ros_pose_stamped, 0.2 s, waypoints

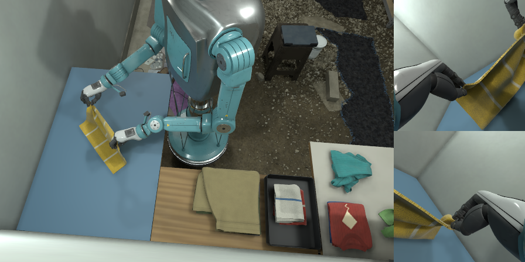R 548 -138 152, 55 0 -83, 83 0 55, 0, tips 15 32 124, 21 46 124, 4 45 125. L 500 125 153, 54 -7 -84, -83 11 -55, 2, tips 14 -38 124, 21 -54 127, 5 -56 125. Base. Camera 392 635 1213, -21 -35 -92, -88 48 2
right_pose: {position: {x: 0.5482, y: -0.1383, z: 0.1524}, orientation: {x: 0.678, y: 0.676, z: 0.204, w: 0.203}}
right_gripper: {position: 0.0000}
right_thumb: {thumb_x: 0.0154, thumb_y: 0.0319, thumb_z: 0.1238}
right_index: {index_x: 0.0215, index_y: 0.0460, index_z: 0.1242}
right_middle: {middle_x: 0.0044, middle_y: 0.0454, middle_z: 0.1247}
left_pose: {position: {x: 0.5000, y: 0.1252, z: 0.1527}, orientation: {x: -0.630, y: 0.722, z: -0.215, w: 0.189}}
left_gripper: {position: 0.0022}
left_thumb: {thumb_x: 0.0142, thumb_y: -0.0379, thumb_z: 0.1244}
left_index: {index_x: 0.0214, index_y: -0.0539, index_z: 0.1267}
left_middle: {middle_x: 0.0046, middle_y: -0.0565, middle_z: 0.1246}
base: {forward: 0.0000, left: 0.0000, turn_left: 0.000}

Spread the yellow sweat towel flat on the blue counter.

right_pose: {position: {x: 0.5297, y: -0.1416, z: 0.1382}, orientation: {x: 0.683, y: 0.672, z: 0.202, w: 0.203}}
right_thumb: {thumb_x: 0.0183, thumb_y: 0.0606, thumb_z: 0.1119}
right_index: {index_x: 0.0179, index_y: 0.0275, index_z: 0.1146}
right_middle: {middle_x: 0.0051, middle_y: 0.0366, middle_z: 0.1194}
left_pose: {position: {x: 0.4817, y: 0.1215, z: 0.1385}, orientation: {x: -0.630, y: 0.722, z: -0.215, w: 0.190}}
left_gripper: {position: 0.0000}
left_thumb: {thumb_x: 0.0191, thumb_y: -0.0682, thumb_z: 0.1105}
left_index: {index_x: 0.0188, index_y: -0.0292, index_z: 0.1151}
left_middle: {middle_x: 0.0048, middle_y: -0.0482, middle_z: 0.1204}
base: {forward: -0.0001, left: -0.0002, turn_left: 0.000}
